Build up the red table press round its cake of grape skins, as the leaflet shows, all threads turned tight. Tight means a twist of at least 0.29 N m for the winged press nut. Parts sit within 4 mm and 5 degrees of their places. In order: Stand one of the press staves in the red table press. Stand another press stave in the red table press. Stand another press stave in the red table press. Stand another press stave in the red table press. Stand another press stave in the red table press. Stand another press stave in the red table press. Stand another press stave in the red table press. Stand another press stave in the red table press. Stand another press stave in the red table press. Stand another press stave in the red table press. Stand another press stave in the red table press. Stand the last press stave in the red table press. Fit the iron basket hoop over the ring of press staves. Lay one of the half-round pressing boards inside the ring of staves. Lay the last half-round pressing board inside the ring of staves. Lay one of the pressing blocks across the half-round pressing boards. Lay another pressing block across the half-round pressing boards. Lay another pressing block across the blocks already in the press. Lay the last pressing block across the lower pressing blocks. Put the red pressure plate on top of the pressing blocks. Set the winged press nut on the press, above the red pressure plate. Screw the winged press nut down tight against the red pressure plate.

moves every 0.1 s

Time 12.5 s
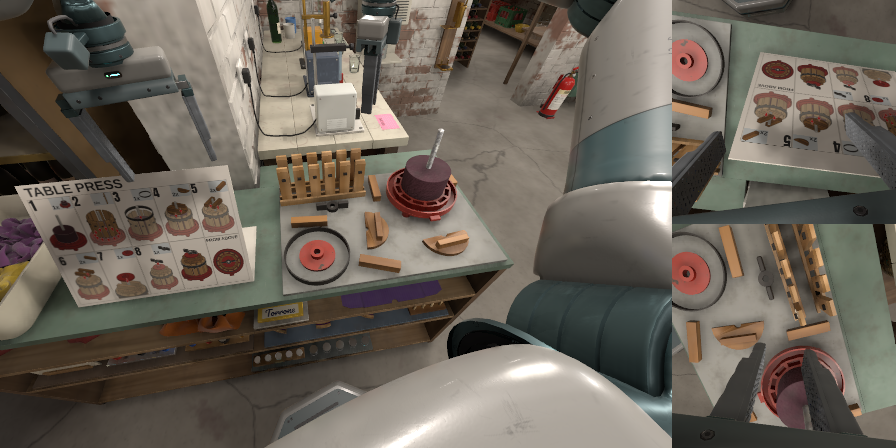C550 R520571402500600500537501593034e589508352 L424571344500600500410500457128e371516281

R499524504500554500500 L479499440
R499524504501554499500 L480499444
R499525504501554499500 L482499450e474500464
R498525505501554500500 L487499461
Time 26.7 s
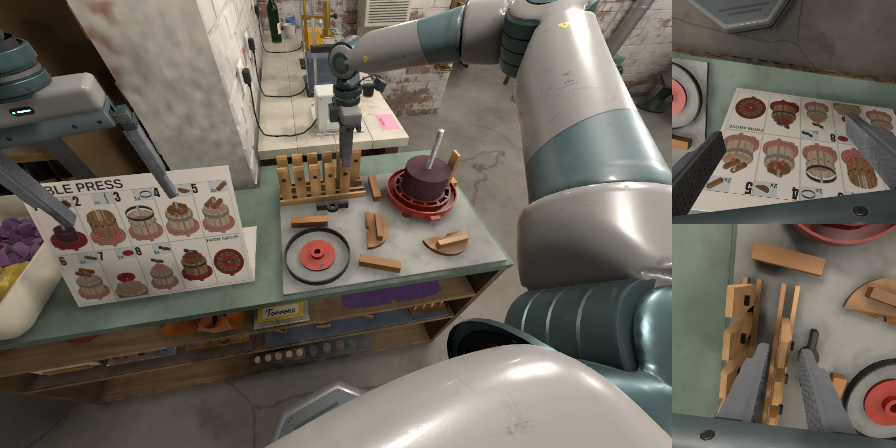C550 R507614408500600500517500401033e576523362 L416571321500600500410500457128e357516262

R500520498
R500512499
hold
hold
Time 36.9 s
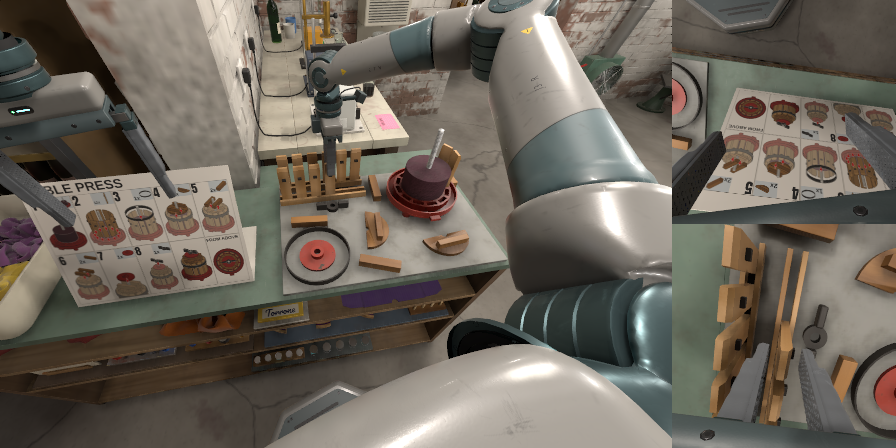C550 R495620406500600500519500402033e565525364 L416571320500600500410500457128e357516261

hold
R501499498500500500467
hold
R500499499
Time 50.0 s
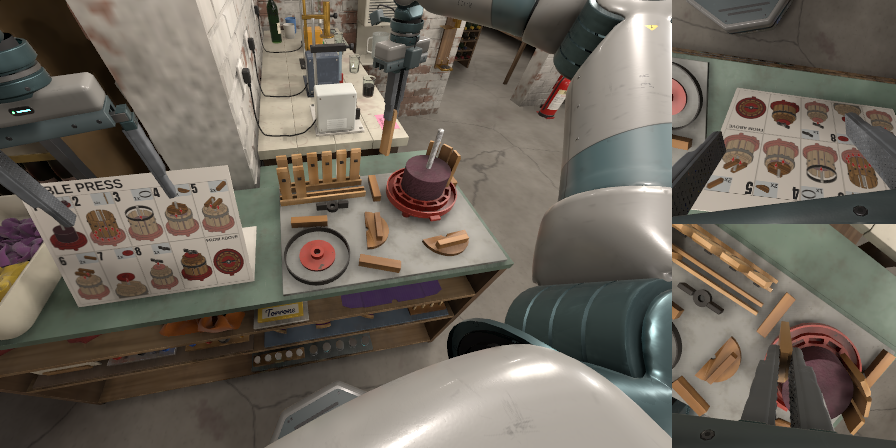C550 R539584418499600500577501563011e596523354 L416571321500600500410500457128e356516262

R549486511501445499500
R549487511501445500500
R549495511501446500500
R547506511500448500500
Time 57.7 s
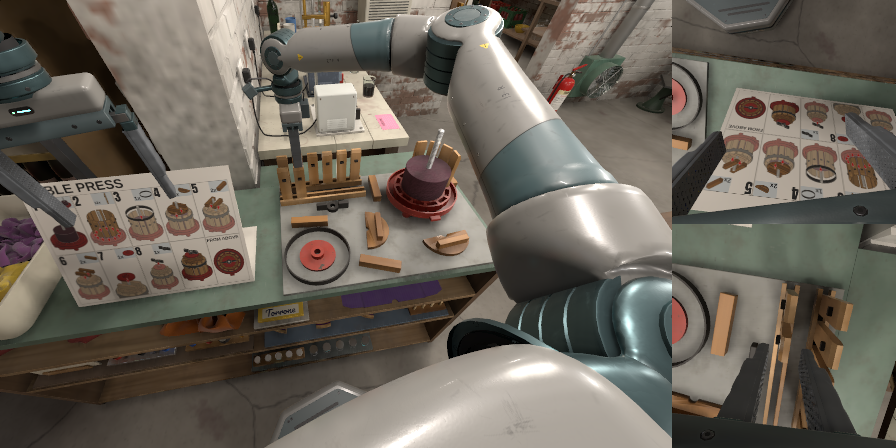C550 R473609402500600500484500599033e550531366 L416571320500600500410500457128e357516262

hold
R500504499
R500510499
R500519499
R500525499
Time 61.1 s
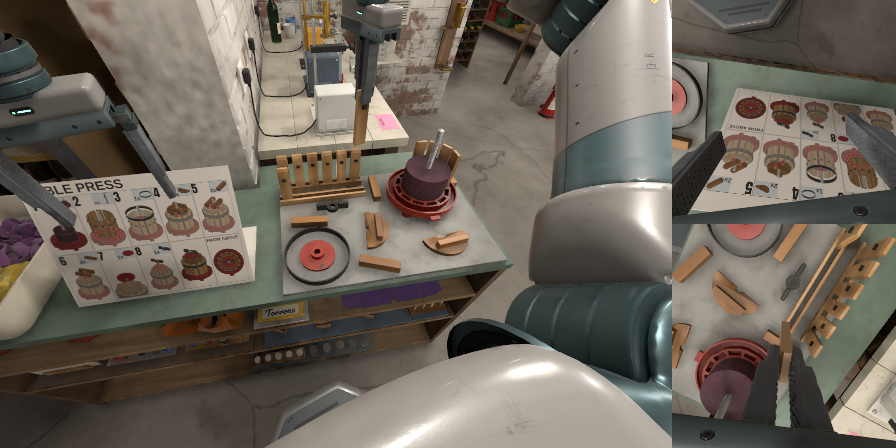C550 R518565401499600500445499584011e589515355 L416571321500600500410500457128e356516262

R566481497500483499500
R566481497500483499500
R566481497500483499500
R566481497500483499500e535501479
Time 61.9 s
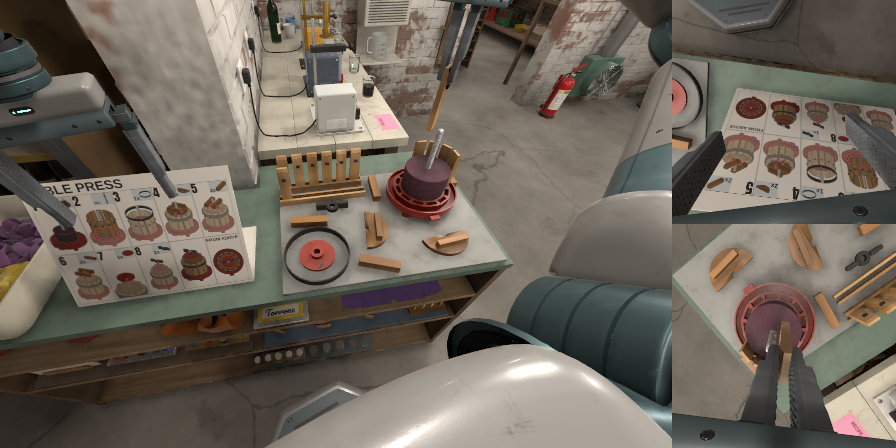C550 R563553400500600500417500556011e616516340 L416571321500600500410500457128e356516262

R563509497500483500500e530519482
R558523498500485500500e530526482
R546540497500488499500
R534552497500491499500
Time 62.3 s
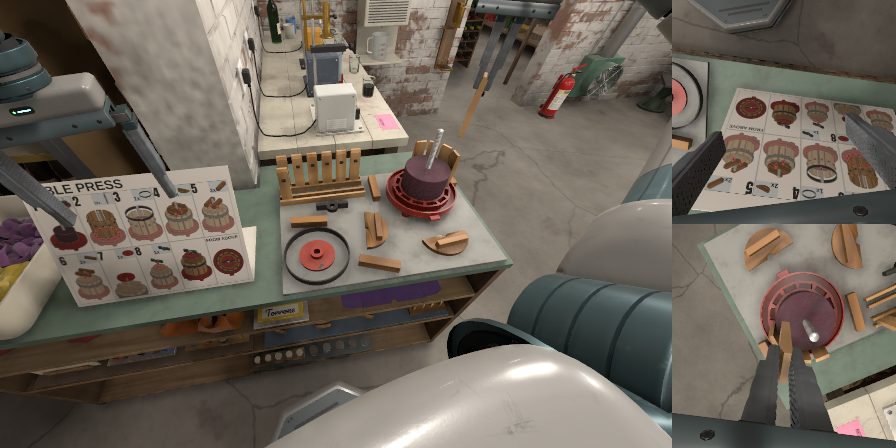C550 R583560400499600500408499540011e626524333 L416571321500600500410500457128e356516262

R520560497500494499500
R510564498
R504566499
R501566499
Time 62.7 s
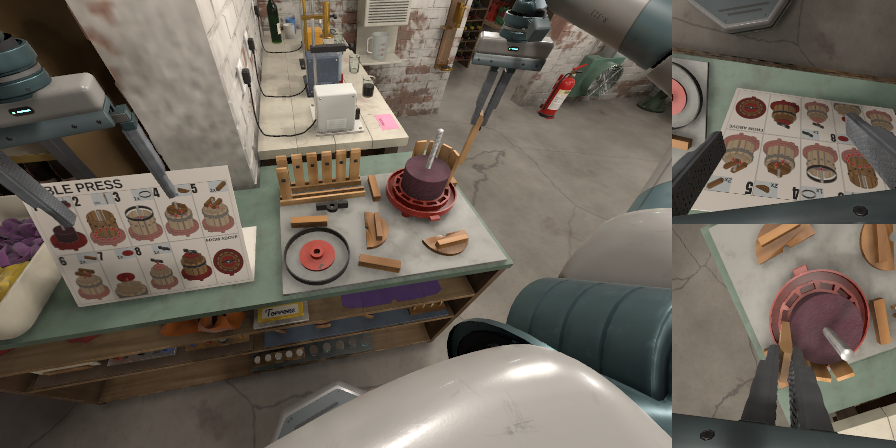C550 R588581399500600500406501535011e632534329 L416571321500600500410500457128e356516262

R500563498
R499557498
R499544498
R499530498
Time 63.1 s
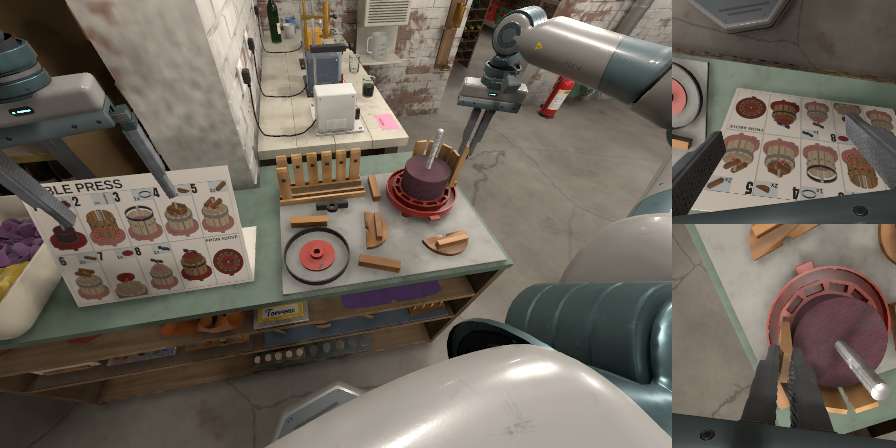C550 R588601399500600500406500535011e634541328 L416571321500600500410500457128e356516262

R500515498
R500506498
hold
hold
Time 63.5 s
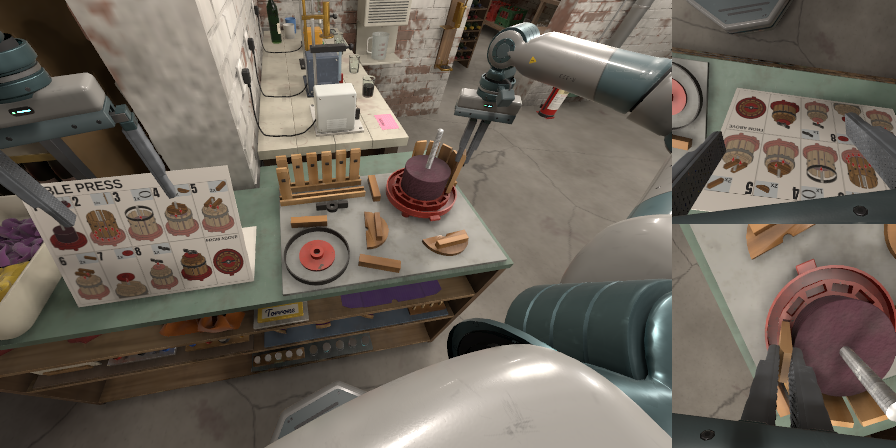C550 R588606399500600500406500535011e635542327 L416571321500600500410500457128e356516262

R499498499
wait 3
R498497498
hold
hold
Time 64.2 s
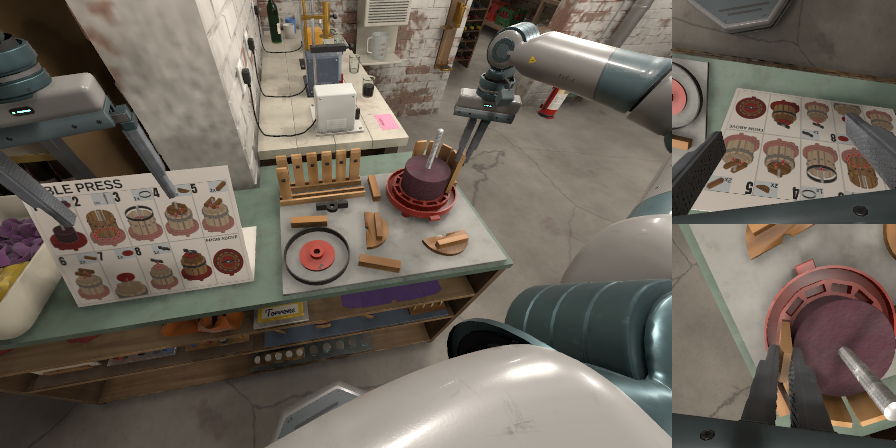C550 R588605399500600500406500535011e635542328 L416571321500600500410500457128e356516262

hold
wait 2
R499499499
R499501498
R499503498
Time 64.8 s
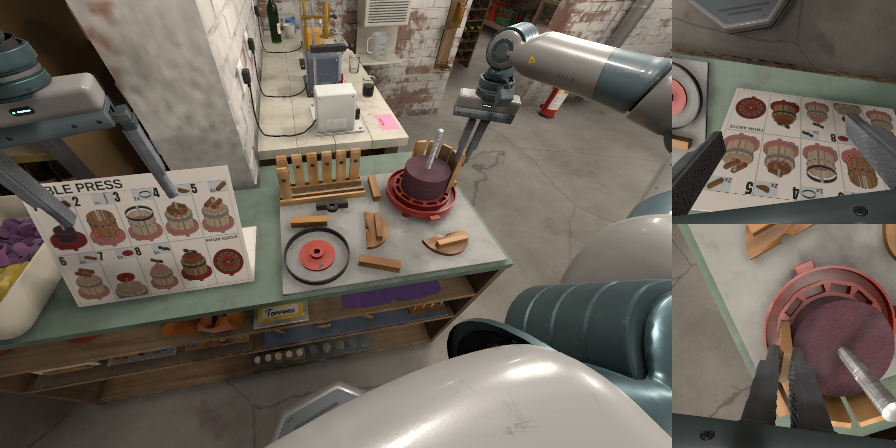C550 R588606399500600500406500535011e635542328 L416571321500600500410500457128e356516262

R500504498
R500504499
R500505499
R500505499
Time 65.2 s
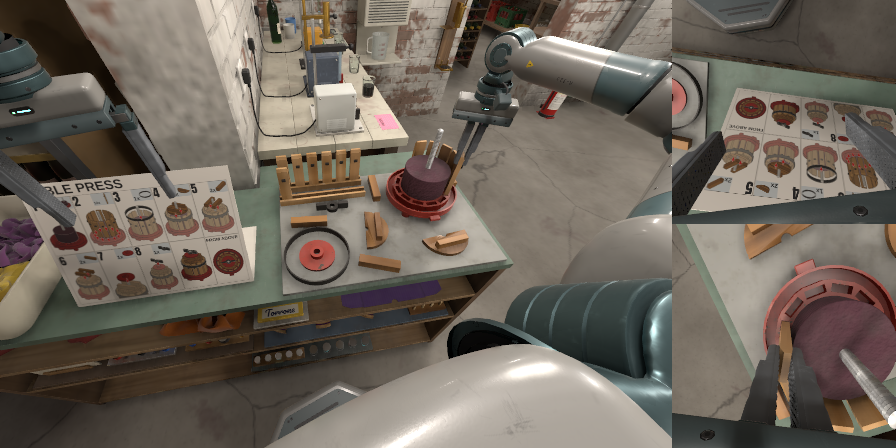C550 R588608399500600500406500535011e635542328 L416571321500600500410500457128e356516262

R500505498
R499505498
R499505498
R499505499
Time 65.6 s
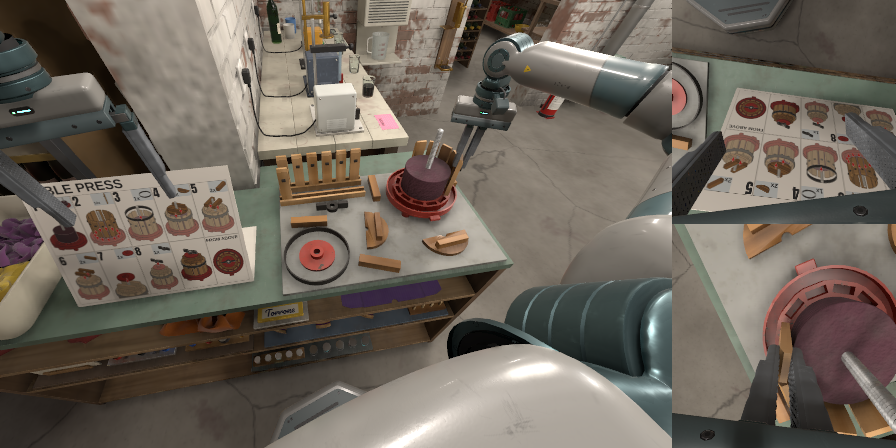C550 R588610399500600500406500535011e635543328 L416571321500600500410500457128e356516262

R500505499
R500505499
R500505498
R499505498
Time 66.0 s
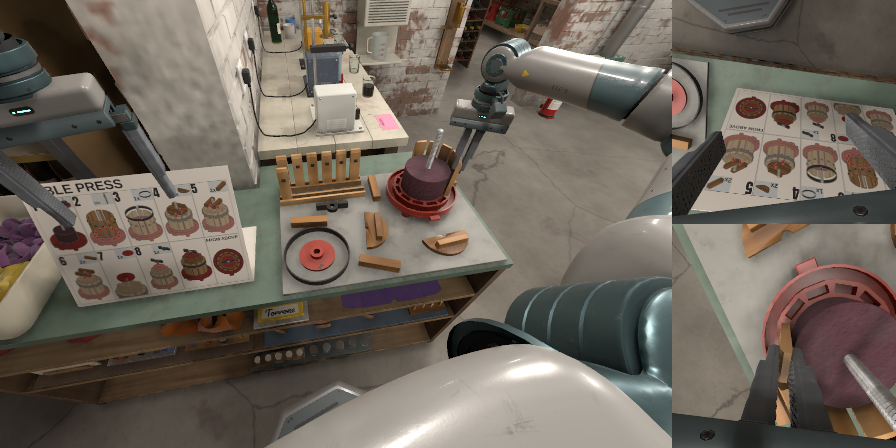C550 R588612399500600500406500535011e635543328 L416571321500600500410500457128e356516262

R499504498
hold
hold
R500500499500500500522
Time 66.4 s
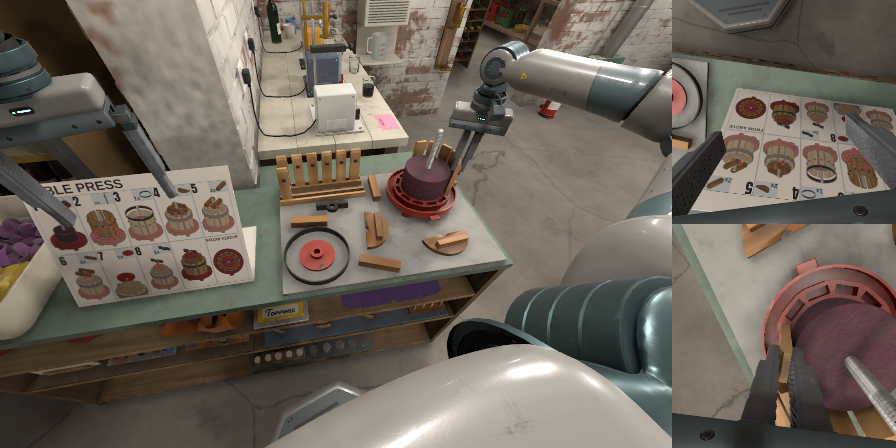C550 R588613399500600500406500535014e635544328 L416571321500600500410500457128e356516262

hold
hold
hold
R499496499
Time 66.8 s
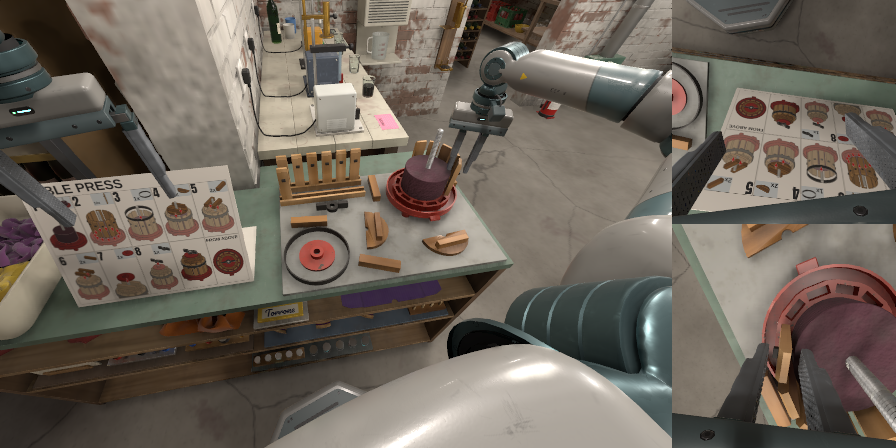C550 R588613399500600500406500535033e635544328 L416571321500600500410500457128e356516262

R499485499
R499472498e498490501
R495457495500501500500
R488448491500503500500
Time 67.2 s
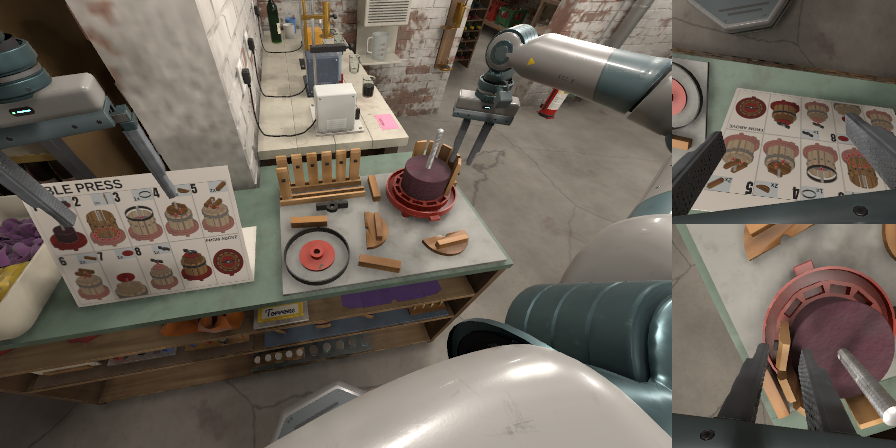C550 R587604398500600500407500536033e635542327 L416571321500600500410500457128e356516262

R473454482500506500500
R458466473500509500500
R446483468500512500500
R440495467500514500500e483485516
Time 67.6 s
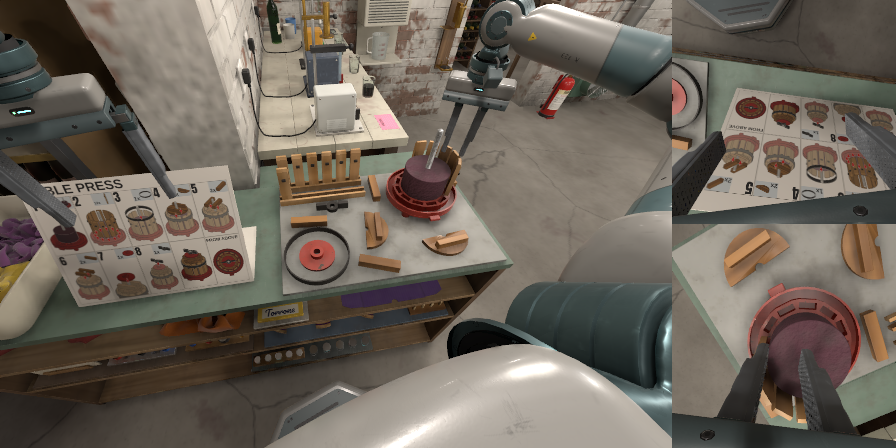C550 R573594391500600501411500546033e633538329 L416571321500600500410500457128e356516262

R435503472499515500500e477484522
R433506478499516500500e471483527
R430507486499517501500e461480533
R429508492500517501500
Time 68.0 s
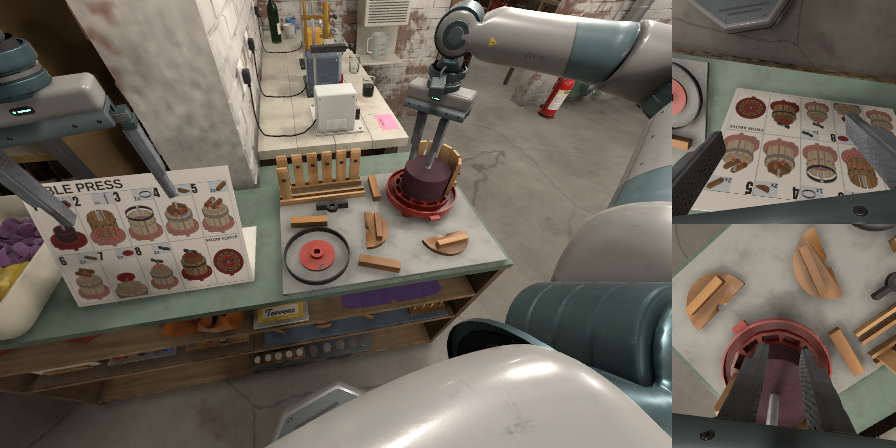C550 R551596384501600500421501562033e624532337 L416571321500600500410500457128e356516262

R429507498500517501500
R429507502500516501500
R429507507500516501500
R430507510500516501500e437487533
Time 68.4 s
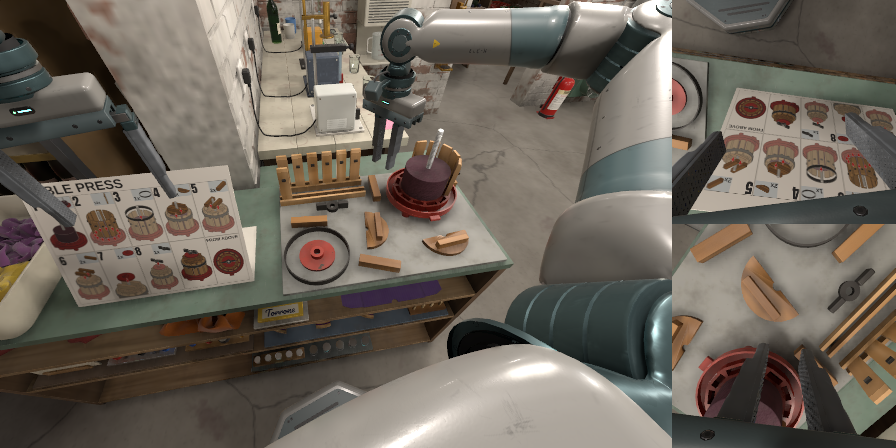C550 R527599386501600500434501576033e607526349 L416571321500600500410500457128e356516262

R430507512500516501500e435488530
R430507512501516501500
R430507513501516501500
R430507513501516501500
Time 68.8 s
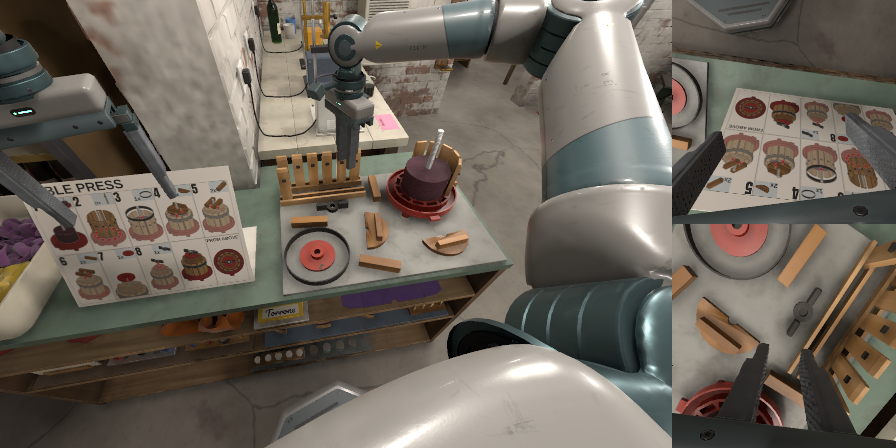C550 R504602391500600500450501587033e585523359 L416571321500600500410500457128e357516262

R431506514501516501500
R431506513501516500500
R431507514501517500500e426504510
R432507513501516500500e426506506
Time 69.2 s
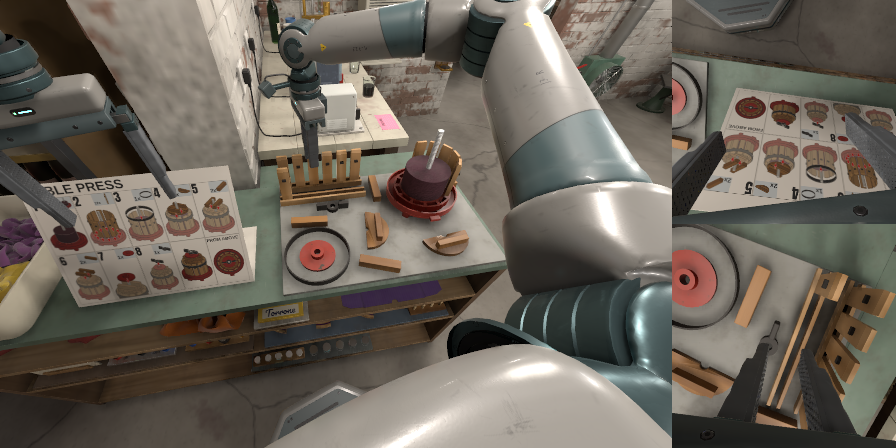C550 R481604396501600499468501595033e562524364 L416571321500600500410500457128e357516262

R437508512501515501500e430508503
R444509511501513501500
R459509508501510501500
R473509505501507501500
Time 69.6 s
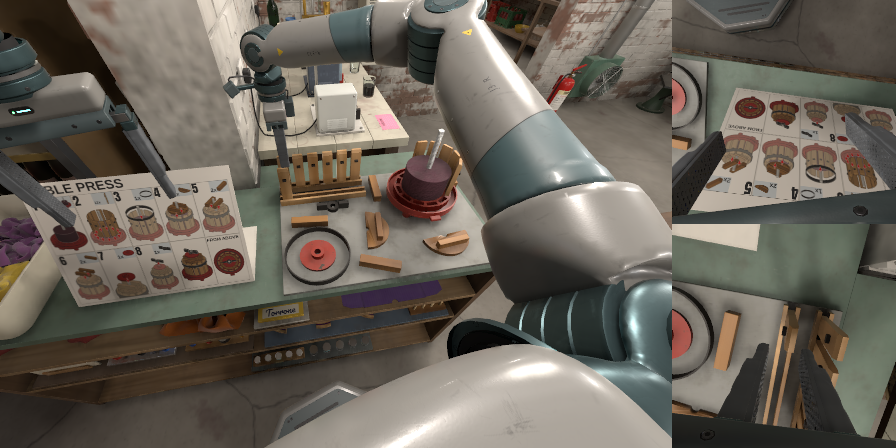C550 R463607399501600499482501598033e541526365 L417571320500600500410500457128e357516262

R487506503
hold
hold
R501500499
hold
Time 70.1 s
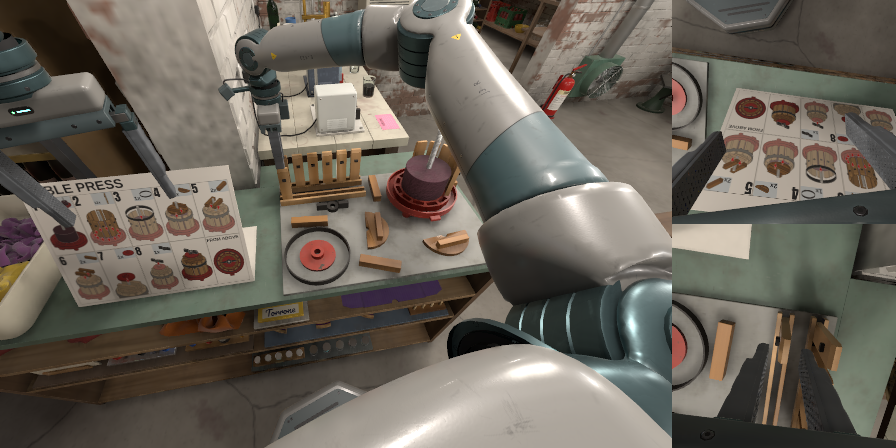C550 R461609400500600500484500599033e537527365 L416571320500600500410500457128e357516262

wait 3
R502499499
hold
R502500500
hold
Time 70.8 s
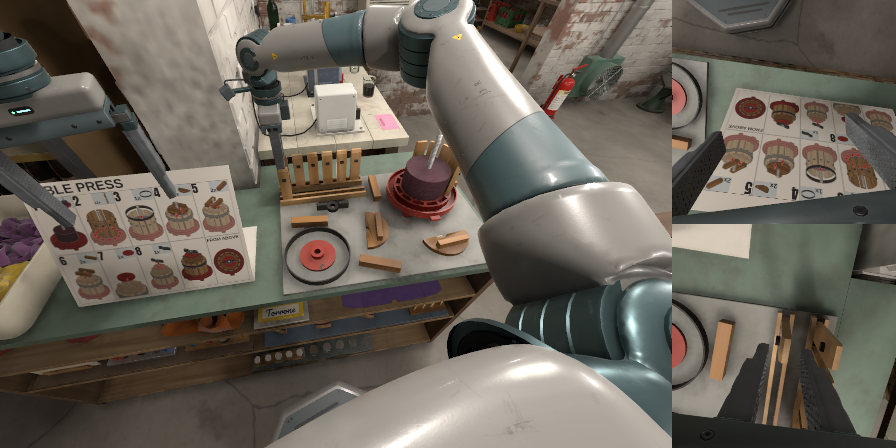C550 R461609400500600500484500599033e538527365 L416571320500600500410500457128e357516262

hold
R501499499
hold
R501501498
R501506499
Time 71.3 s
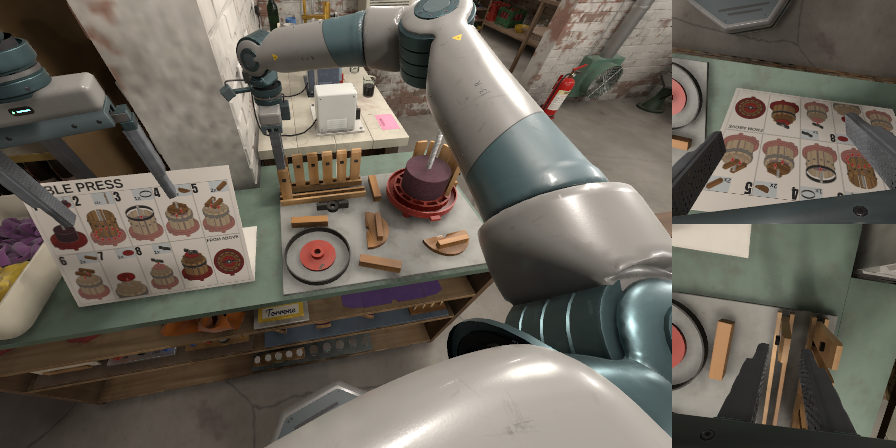C550 R461609400500600500484500599033e538527365 L416571320500600500410500457128e357516262

R501513499
R500522499
R500526499
R500524499500500500500
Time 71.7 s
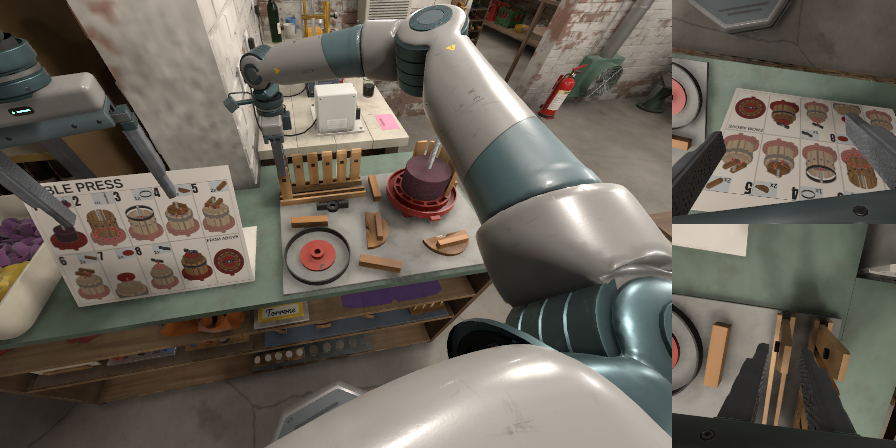C550 R461617400500600500484500599033e538531365 L416571320500600500410500457128e357516262

R501517499
hold
hold
hold
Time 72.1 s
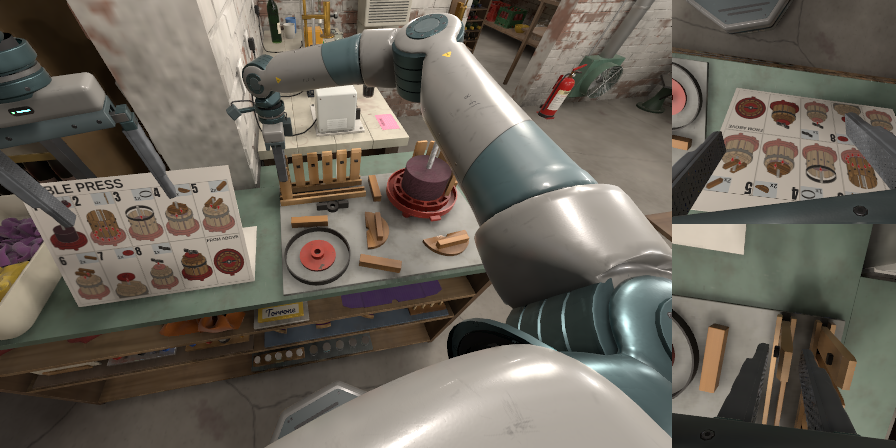C550 R461620400500600500484500599033e537533366 L416571320500600500410500457128e357516262

R500499499500500500467
hold
hold
hold
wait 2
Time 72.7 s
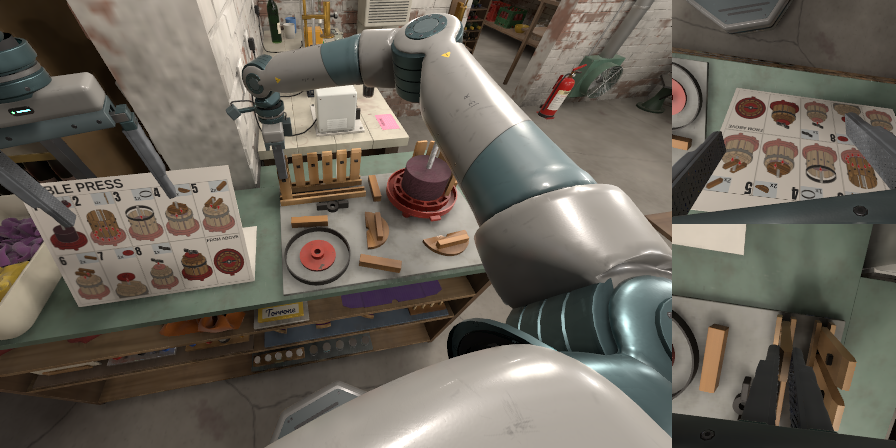C550 R461620400500600500484500599011e537534366 L416571320500600500410500457128e357516262

R501493499
R501484499
R503468499
R507455498
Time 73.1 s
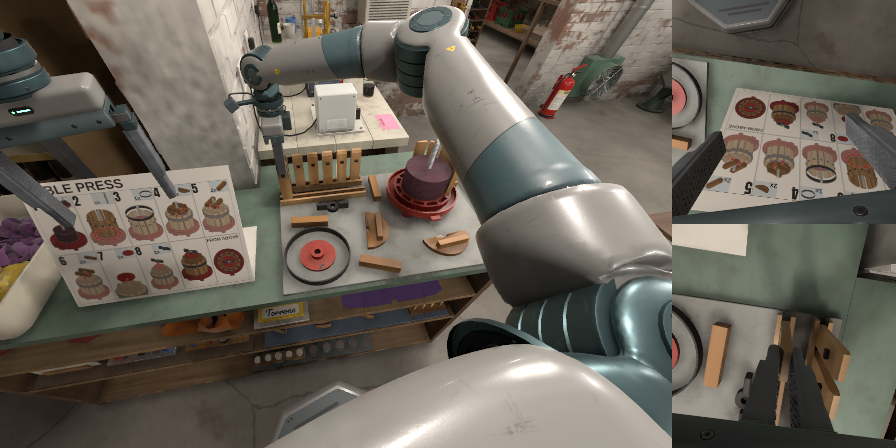C550 R461614400500600500484500599011e538531365 L416571320500600500410500457128e357516261

R518446497500498500500e515471496
R531445497500496500500
R546453496500494500500
R557464495499493500500
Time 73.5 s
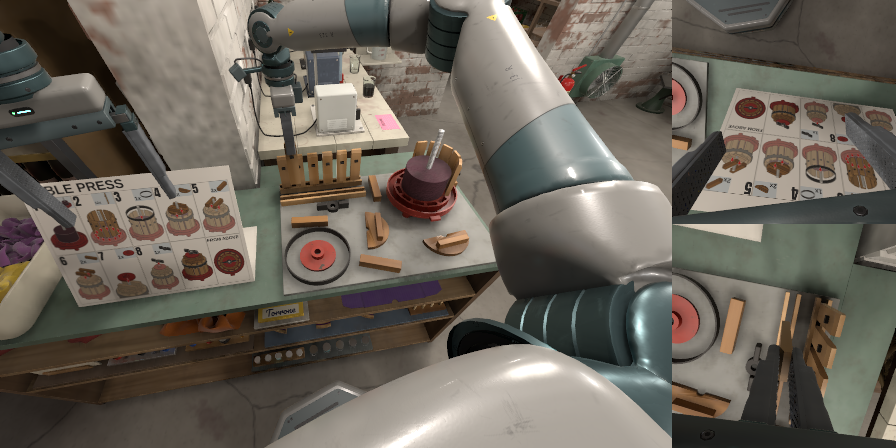C550 R472597399500600501479499598011e547521364 L416571320500600500410500457128e357516262

R564475494499492500500
R567481494499492499500
R569484494500492499500e559495491
R569484494500492499500e560495487
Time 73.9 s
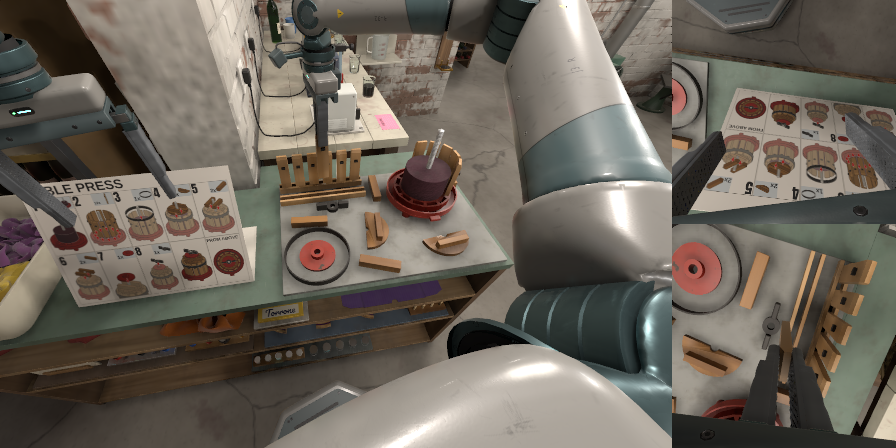C550 R494591398500600500470500595011e568518362 L416571320500600500410500457128e357516261

R569484494499492500500
R568485493499491500500
R568485493499491500500
R568485494500491499500
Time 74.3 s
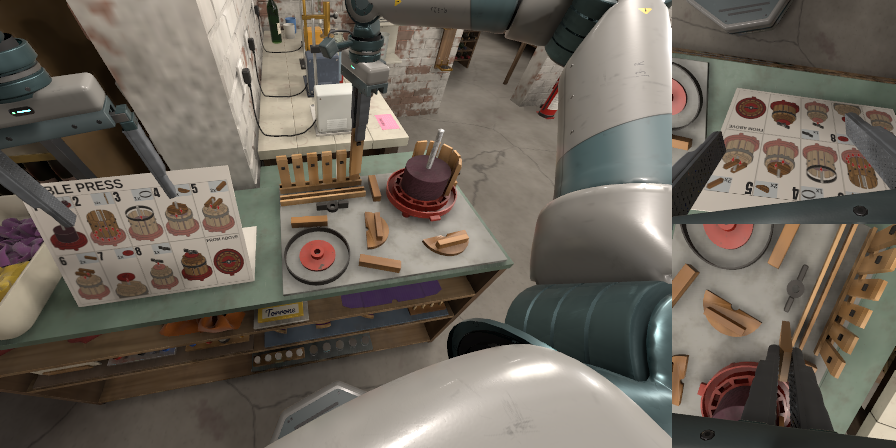C550 R517586396499600500460500592011e590518356 L416571321500600500410500457128e356516262

R568485494500492499500
R568485494500492499500e549507476
R568485493500492499500e547508474
R568484493500492499500e545510473
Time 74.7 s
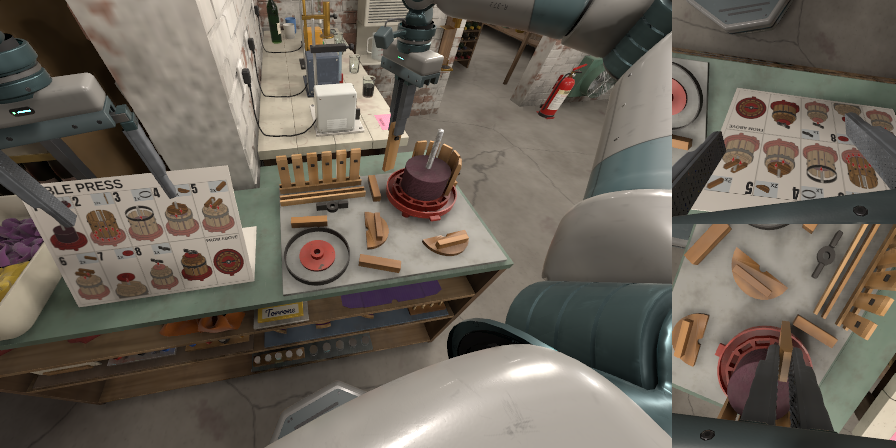C550 R540581394500600500452500588011e608521347 L416571321500600500410500457128e356516262

R568484493500492499500e542513473
R568485494499491500500e539514473
R568486494500491500500
R567490494500492499500
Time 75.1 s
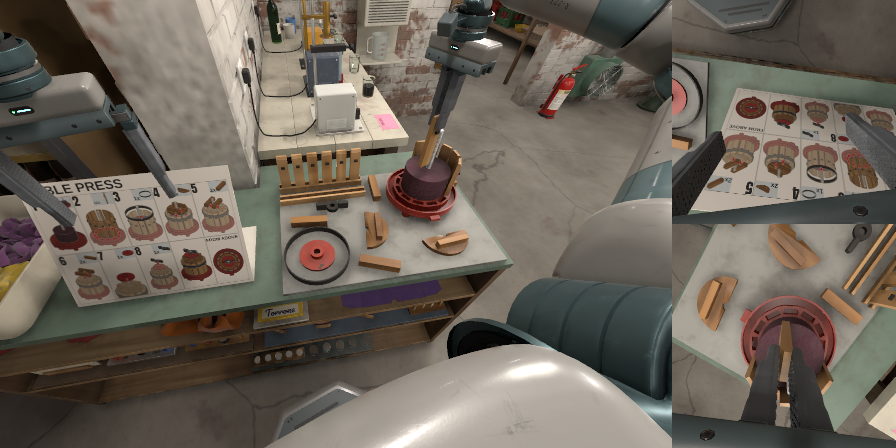C550 R563576393499600500443499582011e623526337 L416571321500600500410500457128e356516262

R563503493500492499500
R557519494500493499500
R542539495500495499500
R526553497500497499500
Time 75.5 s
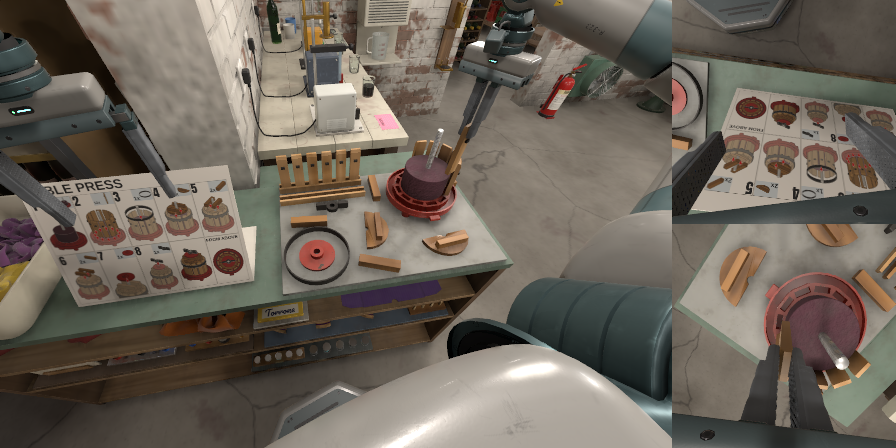C550 R581584391500600500437500578011e633535328 L416571321500600500410500457128e356516262

R511560498
R503558498
R500546498
R500531498
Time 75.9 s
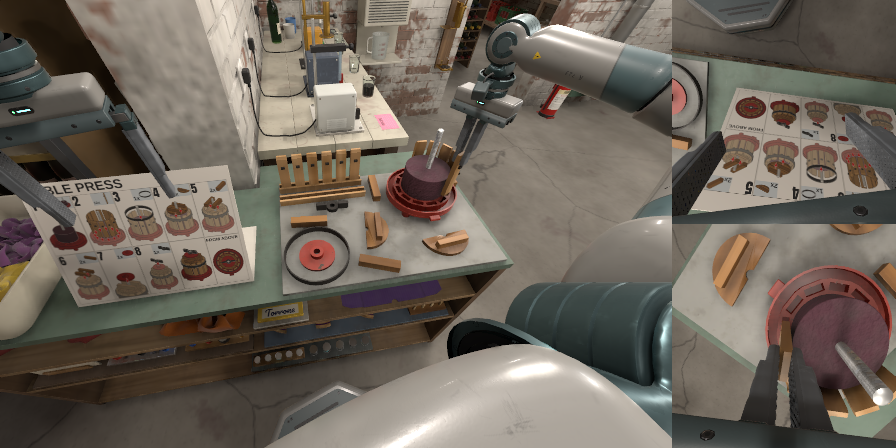C550 R582602391500600500436501577011e636542326 L416571321500600500410500457128e356516262

R500516498
hold
hold
hold
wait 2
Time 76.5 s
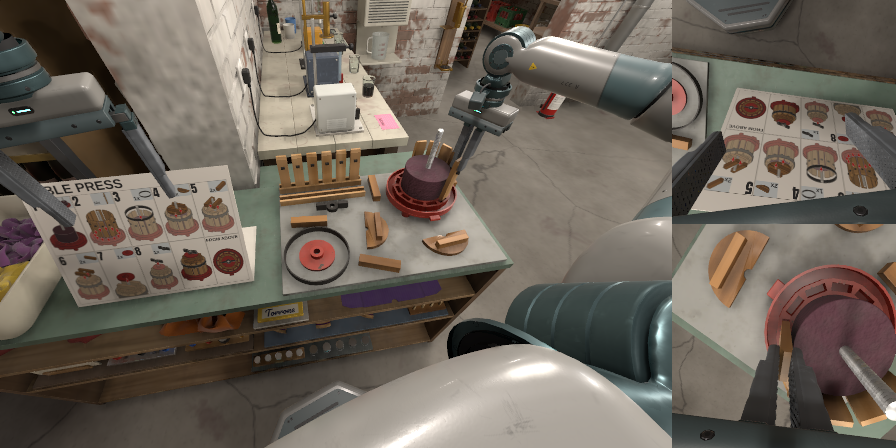C550 R583606391500600500436500577011e637543325 L416571321500600500410500457128e356516262

R499498499
R498498499
hold
R498498498
R499498498
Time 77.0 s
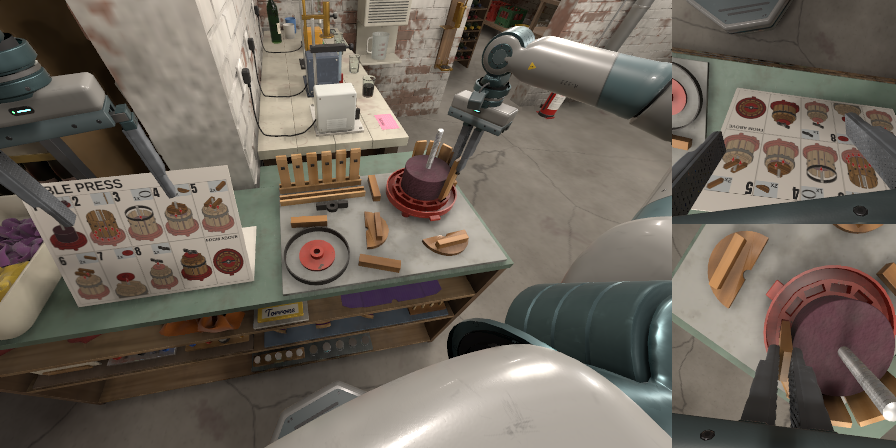C550 R582605391500600500436500577011e636543325 L416571321500600500410500457128e356516262

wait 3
R500499498
R500501498e498496502
R500502498
R499504499
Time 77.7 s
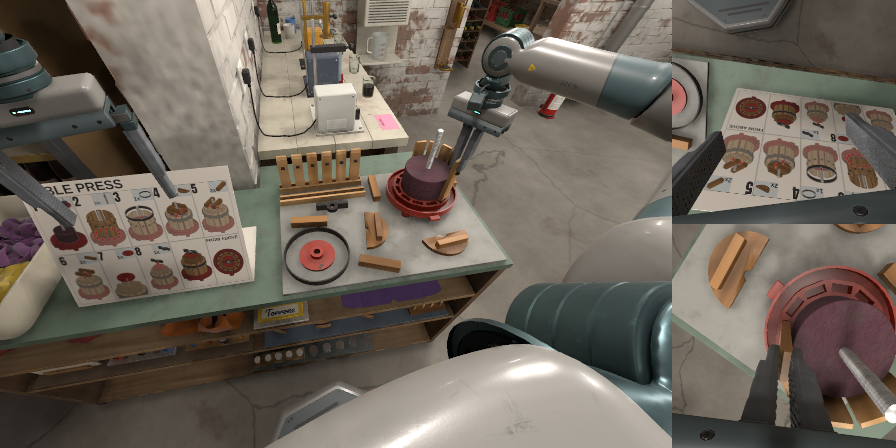C550 R582606391500600500436500577011e637543325 L416571321500600500410500457128e356516262

R499505499
R499505499
R500505499
R500505498
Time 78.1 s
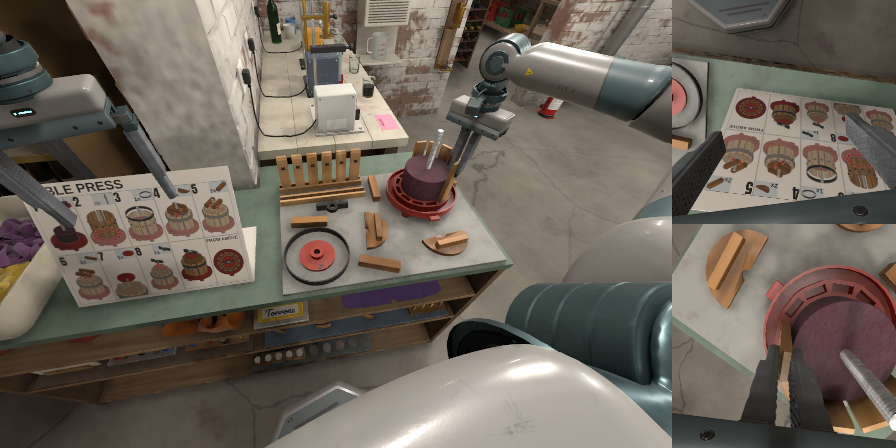C550 R582608391500600500436500577011e637543325 L416571321500600500410500457128e356516262

R500505498
R500504498
R499504499
R499505499
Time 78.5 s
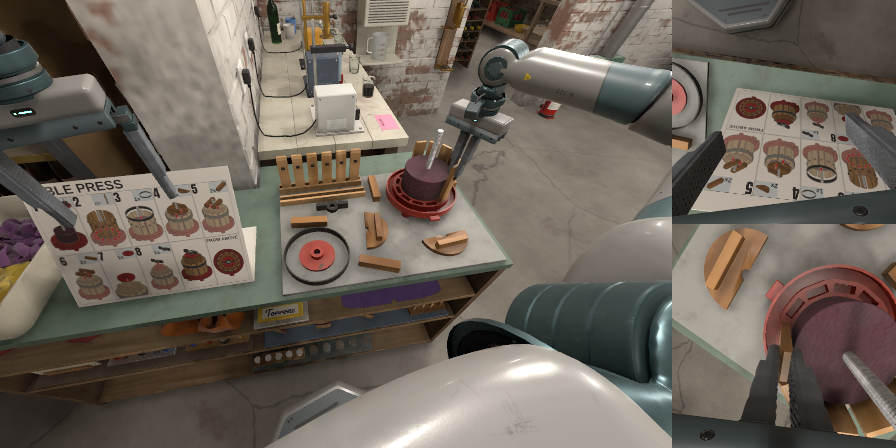C550 R582611391500600500436500577011e637543325 L416571321500600500410500457128e356516262

R499505499
R500505499
R500505498
R500504498
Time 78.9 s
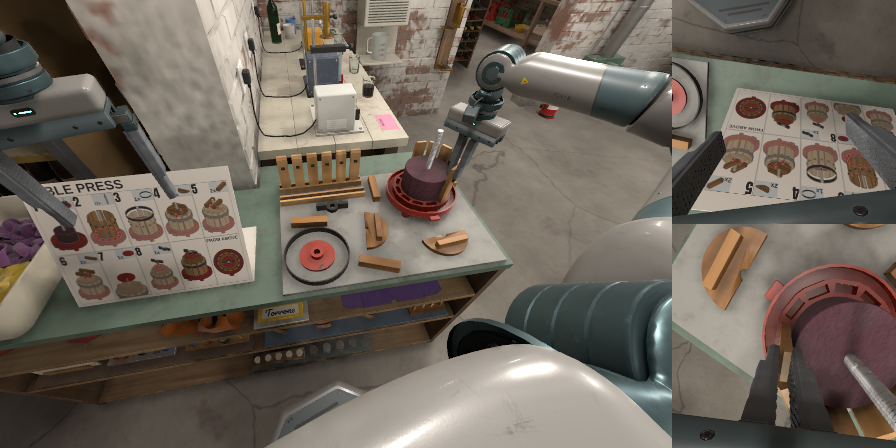C550 R582613391500600500436500577011e637544325 L416571321500600500410500457128e356516262

hold
hold
R500500499500500500522
hold
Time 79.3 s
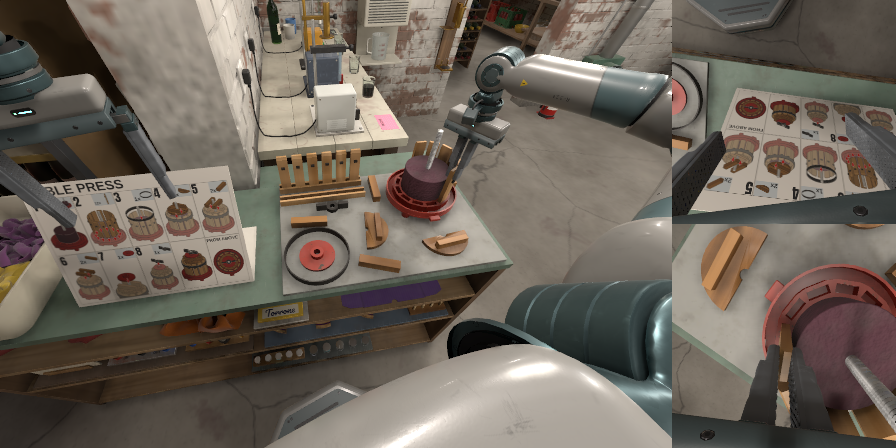C550 R582613391500600500436500577016e637544325 L416571321500600500410500457128e356516262

hold
hold
R499496498
R499486498
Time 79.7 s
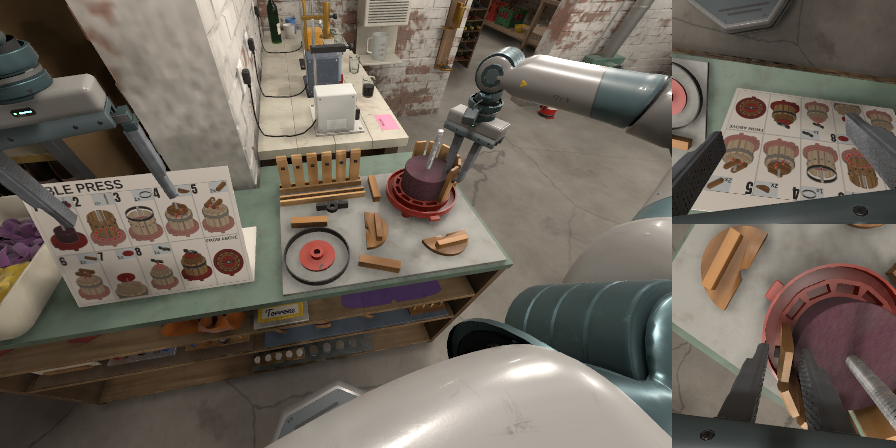C550 R582613391500600500436500577033e637544325 L416571321500600500410500457128e356516262

R498473499
R493460499500501500500
R484454499500503500500
R468464498500506500500e483480518
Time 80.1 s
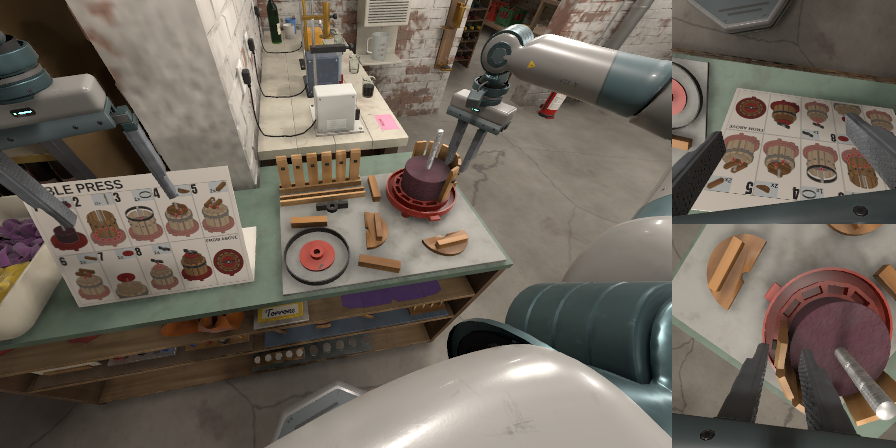C550 R580603391500600500437500578033e636542326 L416571321500600500410500457128e356516262

R453479499500508500500e475476525
R443493506500510500500
R440502513500512500500
R442506521500513500500
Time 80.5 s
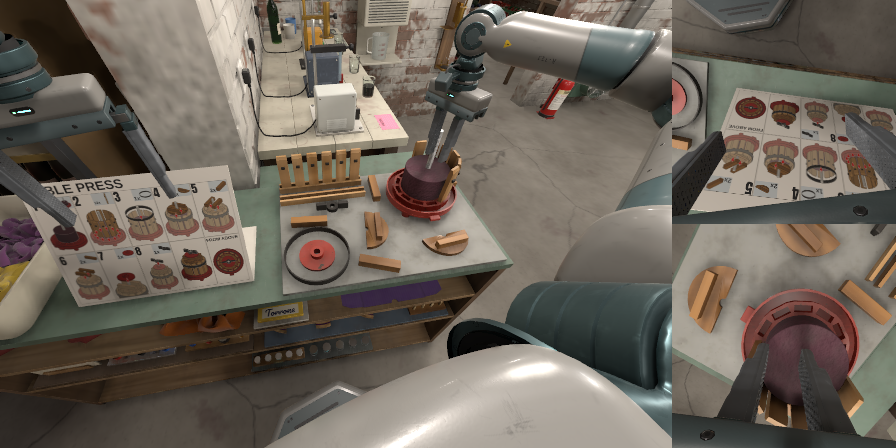C550 R563598393500600500446500584033e626534336 L416571321500600500410500457128e356516262

R443508526500513500500
R445508531500513500500
R446508533501513501500
R447508534501512501500e444492533
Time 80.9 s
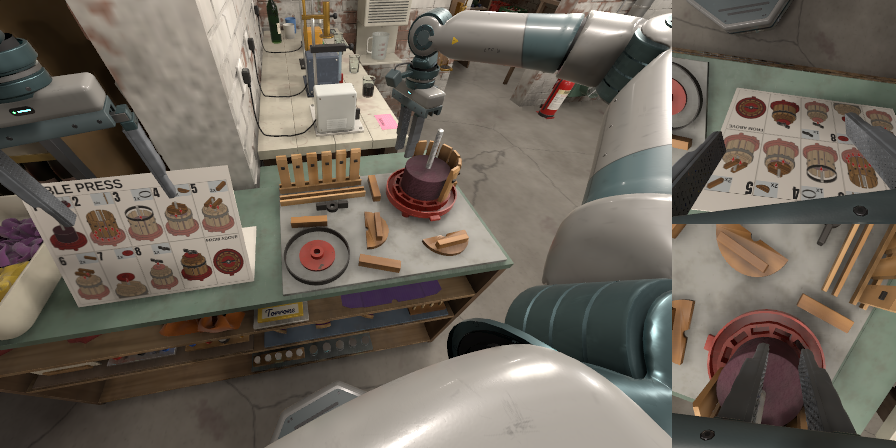C550 R545601403501600499460501592033e610529348 L416571321500600500410500457128e356516262

R448508536501512501500e441494531
R448508537501512500500
R450508536501512500500
R454509533501511500500
